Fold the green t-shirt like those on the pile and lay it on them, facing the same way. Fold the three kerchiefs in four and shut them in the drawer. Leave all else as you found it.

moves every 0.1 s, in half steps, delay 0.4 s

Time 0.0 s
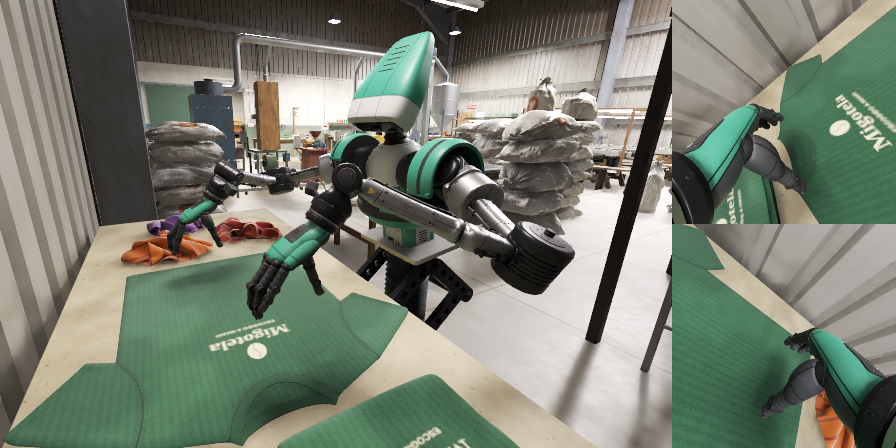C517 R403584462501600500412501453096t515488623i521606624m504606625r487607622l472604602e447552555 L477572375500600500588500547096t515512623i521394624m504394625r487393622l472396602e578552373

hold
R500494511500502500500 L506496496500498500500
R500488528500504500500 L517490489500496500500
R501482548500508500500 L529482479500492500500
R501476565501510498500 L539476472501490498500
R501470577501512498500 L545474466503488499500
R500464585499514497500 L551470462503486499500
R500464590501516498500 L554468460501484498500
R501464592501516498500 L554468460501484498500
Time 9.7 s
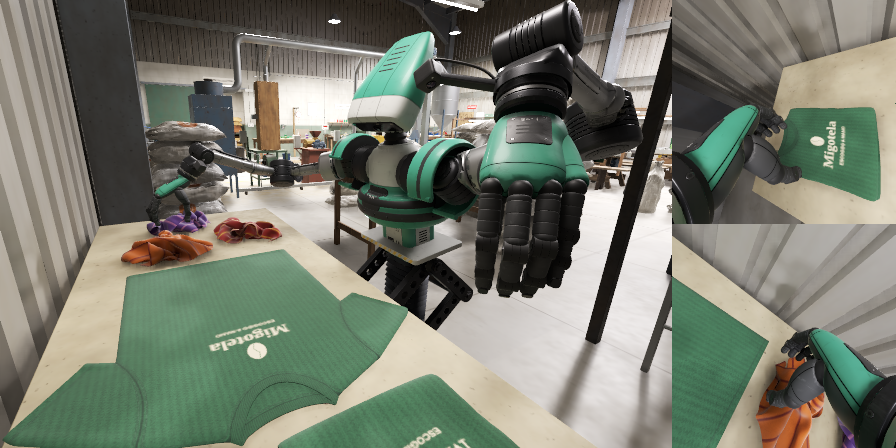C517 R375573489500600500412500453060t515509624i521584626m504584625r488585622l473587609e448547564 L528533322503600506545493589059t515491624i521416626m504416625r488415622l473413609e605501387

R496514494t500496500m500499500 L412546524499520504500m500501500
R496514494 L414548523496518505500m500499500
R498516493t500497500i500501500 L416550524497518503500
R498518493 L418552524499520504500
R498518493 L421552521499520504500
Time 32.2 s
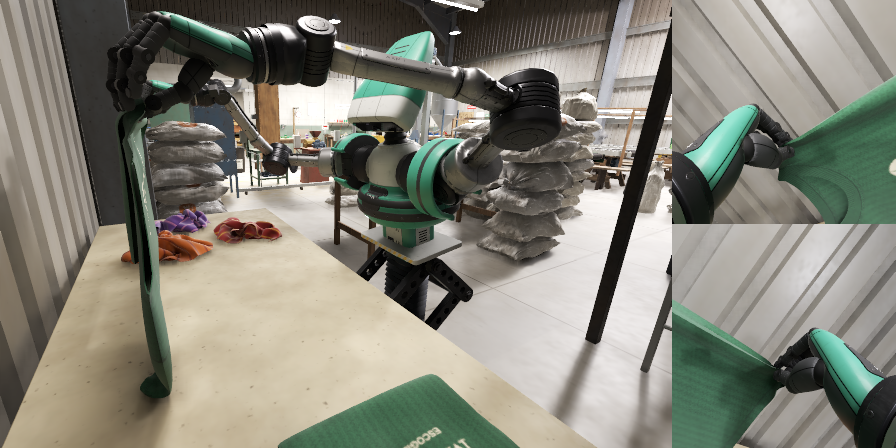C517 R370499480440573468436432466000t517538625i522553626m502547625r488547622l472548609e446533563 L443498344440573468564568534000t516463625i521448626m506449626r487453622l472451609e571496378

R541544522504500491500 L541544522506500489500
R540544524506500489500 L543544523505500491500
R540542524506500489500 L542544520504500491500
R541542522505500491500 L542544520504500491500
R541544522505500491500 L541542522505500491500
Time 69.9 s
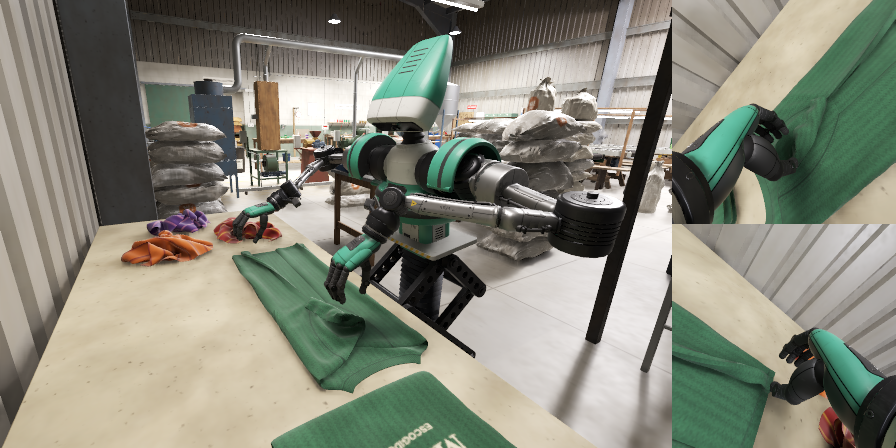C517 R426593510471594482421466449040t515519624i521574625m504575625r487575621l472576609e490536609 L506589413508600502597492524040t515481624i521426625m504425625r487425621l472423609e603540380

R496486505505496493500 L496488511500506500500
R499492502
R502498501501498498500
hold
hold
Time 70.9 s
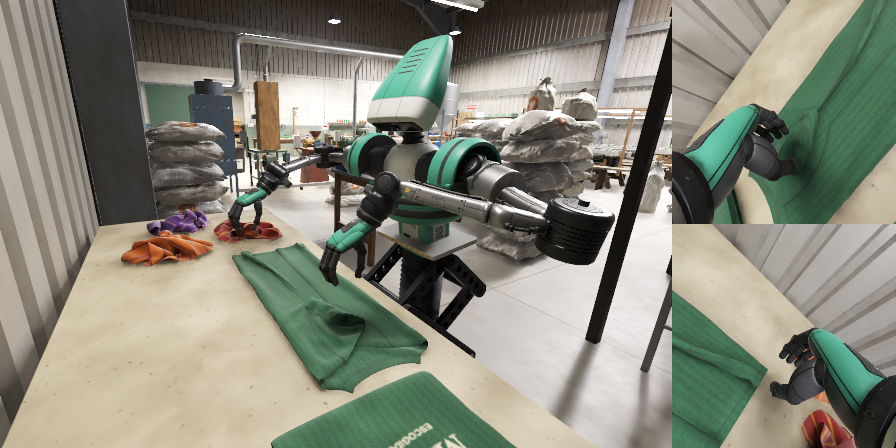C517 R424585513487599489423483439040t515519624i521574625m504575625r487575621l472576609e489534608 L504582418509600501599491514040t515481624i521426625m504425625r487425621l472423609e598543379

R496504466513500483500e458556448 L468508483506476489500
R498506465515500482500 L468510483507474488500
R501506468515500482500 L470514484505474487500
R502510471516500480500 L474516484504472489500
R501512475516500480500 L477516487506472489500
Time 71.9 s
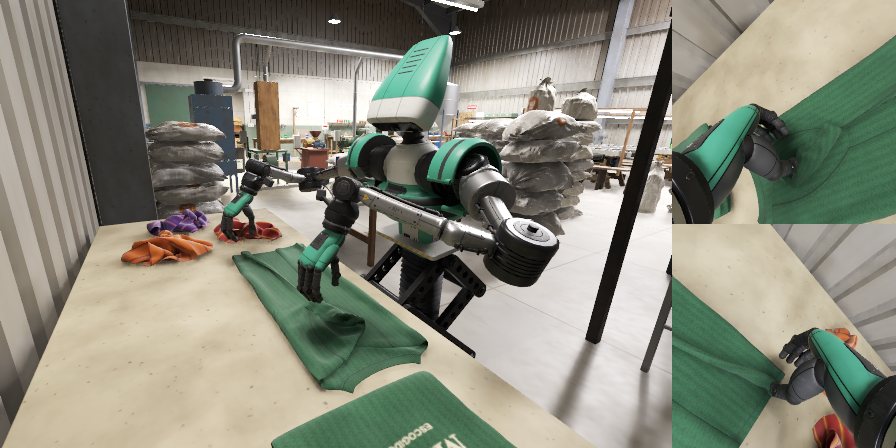C517 R425589500516598513423520440040t515519624i521574625m504575625r487575621l472576609e471556583 L490587411524595518581470550040t515481624i521426625m504425625r487425621l472423609e575554380

R503530499511500489500 L497532501505482491500
R506540502505500493500 L502538505501492496500
R509548505 L507540509
R514548508 L510538512
R518532509 L513526516
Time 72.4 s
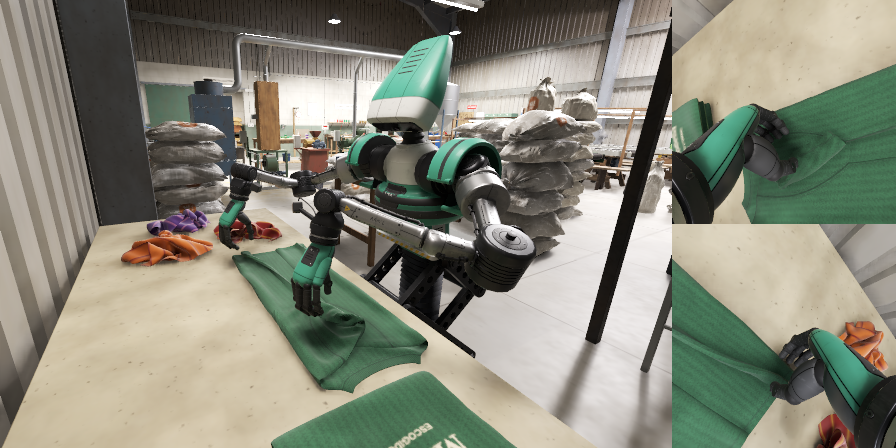C517 R425594498531592525428540444040t515519624i521574625m504575625r487575621l472576609e467559573 L488594410528591529564459565040t515481624i521426625m504425625r487425621l472423609e569557383

R519514512 L516510519
R523504517 L522502526
R528502523 L530500535
R532500527 L534498541
R534500528 L535498543e512496496
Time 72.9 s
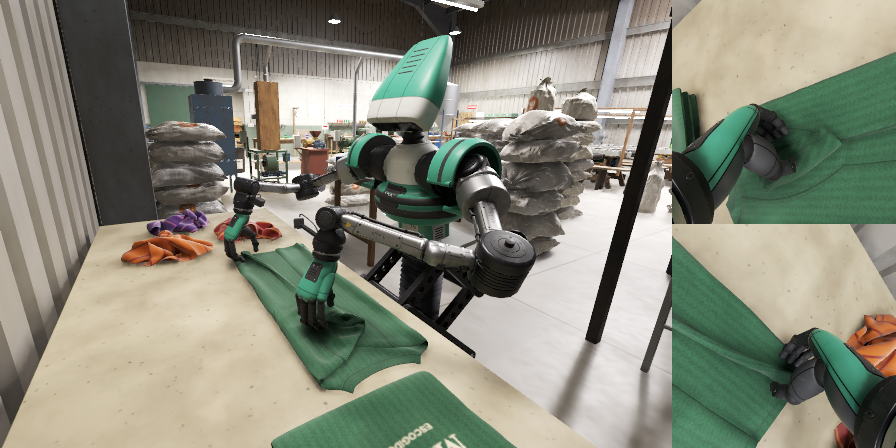C517 R429604500532591525428541444040t515519624i521574625m504575625r487575621l472576609e470562576 L491602414528591529564459566040t515481624i521426625m504425625r487425621l472423609e572560383

R532500527 L538500542
R533500525 L538500540
R533500525 L538498540
R533500525 L539498543
R533500525 L541500543
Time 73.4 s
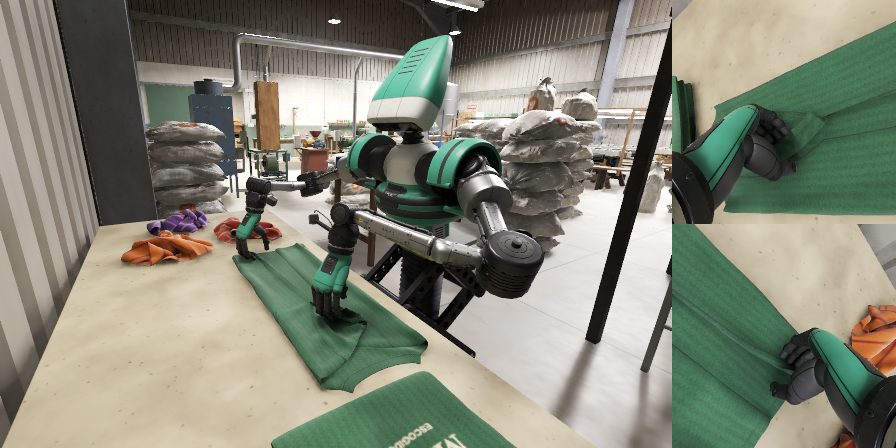C517 R438604507532592525428540444040t515519624i521574625m504575625r487575621l472576609e474560586 L500603424528592529564460566040t515481624i521426625m504425625r487425621l472423609e576560383

R531500525 L540500541
R526500523 L530500535
R521498519 L520498527
R513492516 L507494520
R508484514 L496486516
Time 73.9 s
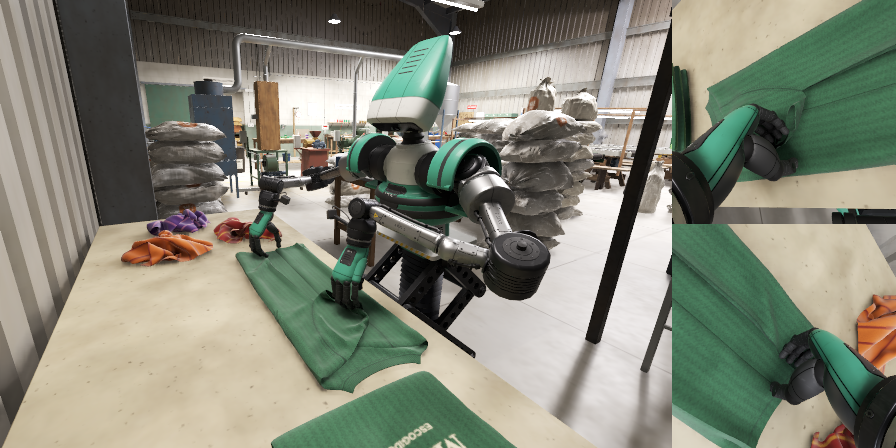C517 R447605513532591525428540444040t515519624i521574625m504575625r487575621l472576609e479555595 L511602435528592529564460566040t515481624i521426625m504425625r487425621l472423609e579561383

R504468512 L492472514
R505456510 L492460514e469484497
R503450510 L493456512e467470492
R502448507 L495456509e469468491
R500456504 L495462507e475474493
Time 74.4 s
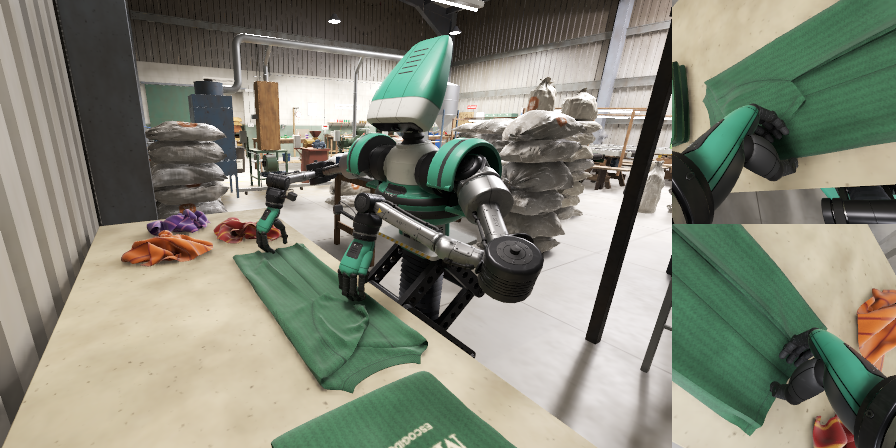C517 R450601518532591525428541444040t515519624i521574625m504575625r487575621l472576609e482550600 L513599441528591529564459566040t515481624i521426625m504425625r487425621l472423609e575563384

R499466504 L496468505e482478495
R499480502 L499482504e490488498
hold
hold
hold
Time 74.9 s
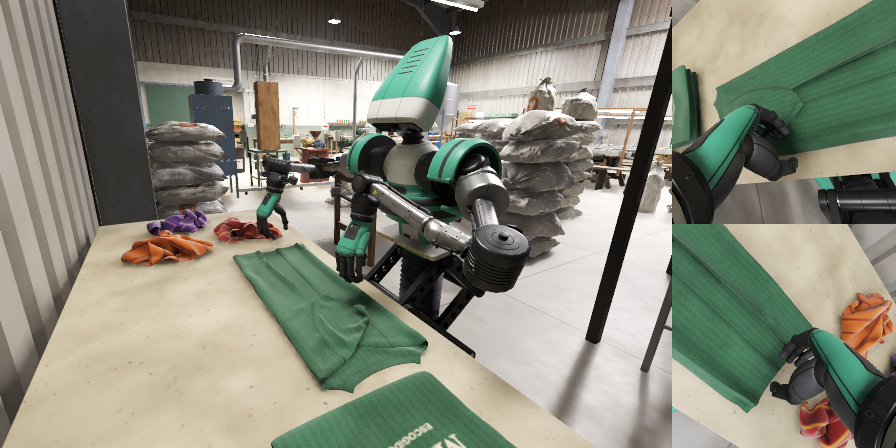C517 R450589519532591525428541444040t515519624i521574625m504575625r487575621l472576609e482546601 L511589443528591529564460566040t515481624i521426625m504425625r487425621l472423609e568556382

hold
R501496498499496502500t500503500i500499500m500498500r500498500l500496500 L494494498499506502500t500498500i500502500m500502500r500502500l500504500
R504490495497492503500t500505500i500496500m500495500r500495500l500495500 L487486495499512504500t500495500i500504500m500504500r500505500l500505500e498478493
R505486491497488503500 L478478491497518507500m500504500e497466490
R508484490495484502500i500496500 L474474490496524509500t499500500i500499500m500499500e498474493
R509482486494482504500t500506499i500498500 L469474491498530510500t500492499i500503500m500501500e497484497
R510482485494480504500t500501500i500500501 L464474493498532510500t500499500i500501500m500502500
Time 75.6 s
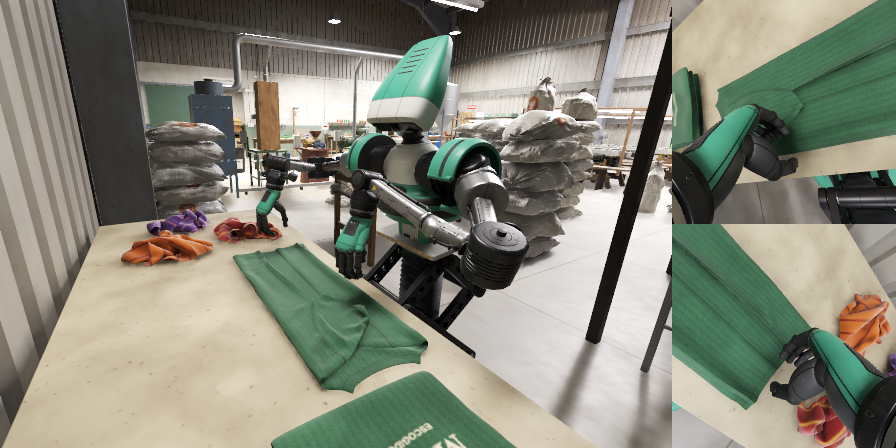C517 R450588519532592525428540443040t515520624i521574625m504574625r487575621l472576609e482546601 L511588443528592528565460564039t515480624i521426625m504425625r487426621l472424609e567555382

R510484485494480504500t500504499i500499500m500499500 L462474494496532511500t501494499i500503500m500502500
R510486485492480505500t500497500i500499500 L461476496496534511500t501486496i500508498m500505499
R513486483492480505500 L460480498498534512500t500499500i500501500m499500500
R513488483494480504500t500497501e498494499 L460482500498532512500t499506502i500498501m500500501
R512490481494480504500i500501500m500501500 L459486501498532512500m500499501
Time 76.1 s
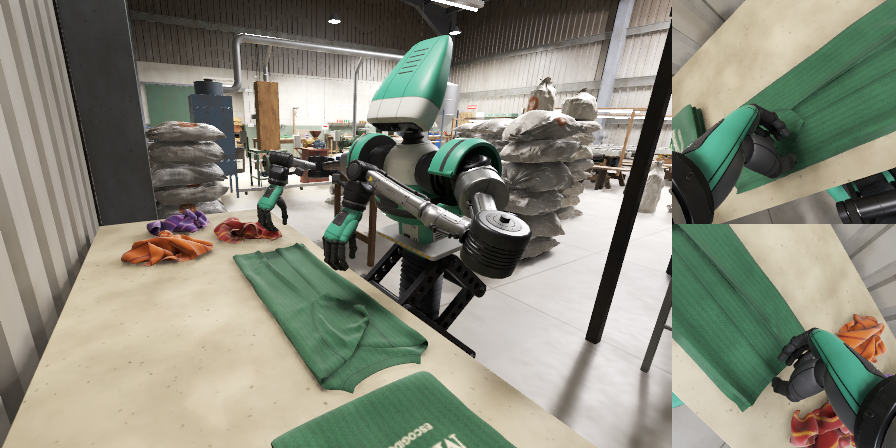C517 R452583516524594525438534429028t515527624i521570625m504570625r487570621l472572609e481545601 L502581441527595519583468545028t515473624i521430625m504429625r487430621l472428609e565549381

R512492481492480503500 L458488503498532512500t500506501
R513494482492480503500 L458490503496532511500
R513494482494480504500 L457490505496534511500
R514496480492480503500 L457494505498534512500
R514496480492480503500 L457496505498532512500
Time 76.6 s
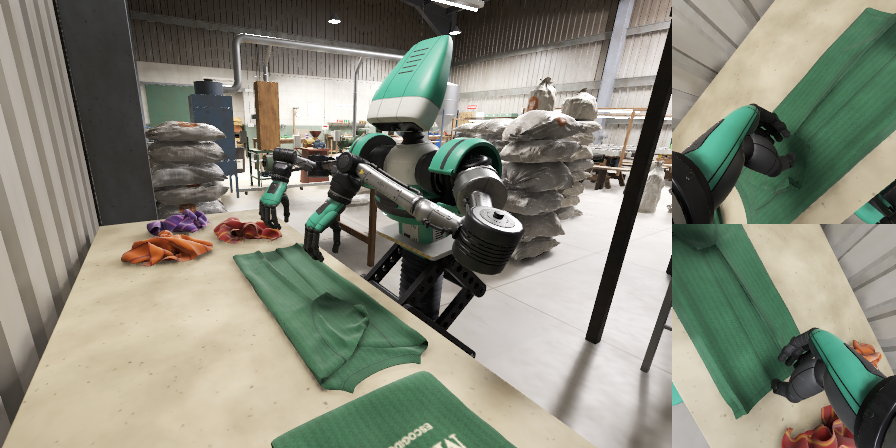C517 R455580511515596523450527418030t515524624i521569625m504569625r487570621l472572609e481544601 L492576440521597509595477520027t515474624i521431625m504430625r487430621l472428609e562548381

R514498480494480504500 L457498505498532512500
R514498480492476503500 L455498506498534510500
R516502480493472502500 L452502509502534507500
R517504479494470500500 L450506513502534505500
R517506479492470499500 L449510517503534503500
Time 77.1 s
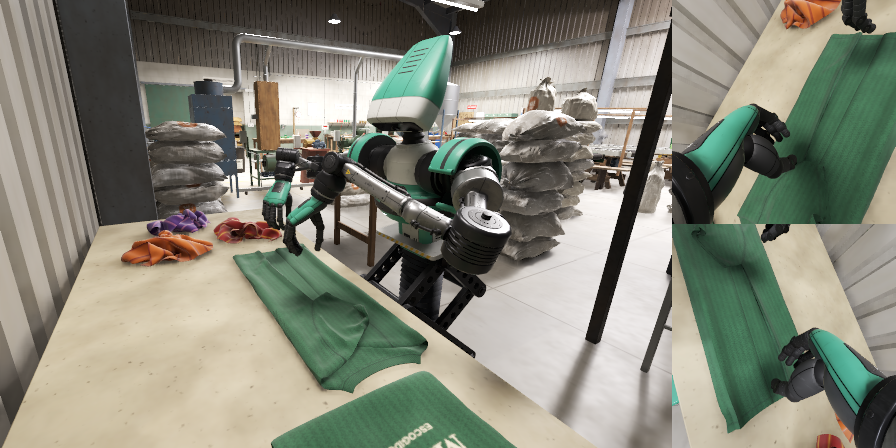C517 R459579505507598518467519407031t515524625i521570625m504570625r487570621l472572609e480546599 L478574441512599500598488487030t515476624i521431626m504431625r487430621l472428609e557549384

R521508478492470499500 L445512520503534503500
R523510479494470500500 L444514524502534505500
R524512477494468498500 L443518527502534505500
R524514477493468497500 L441520531503534503500
R526516478492468499500 L438524534503536503500
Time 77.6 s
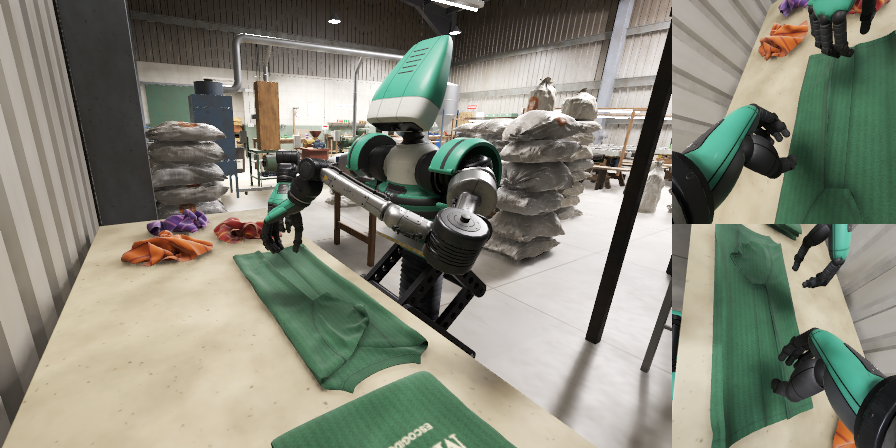C517 R463580499502599512493512401031t515524625i521570625m504570625r487570621l472572609e479550596 L464576445507600498589493456030t515476624i521431626m504431625r487430621l472428609e547551389

R527518478492470499500 L436526538502536505500e443500549
R528518476494470500500 L436530538502534505500e443496555
R526518478494472500500 L442528536500530504500
R523516479494474500500 L447526533500528504500
R521516484494478498500 L457522529501522503500
